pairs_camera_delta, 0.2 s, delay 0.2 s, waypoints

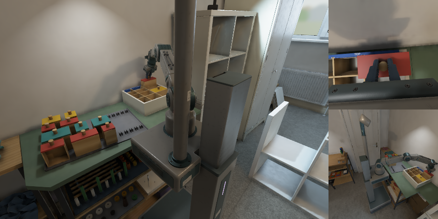R -142 -290 1457, -26 65 72, 76 -33 57, 19. Base. Camera 617, -2 -88 -48

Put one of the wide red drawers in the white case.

position x=+1 y=+49 z=+27 rotation rx=+0.0 ry=+0.0 rz=+0.0 grip=-19 | base forward=+0 left=+0 turn_left=+0.0
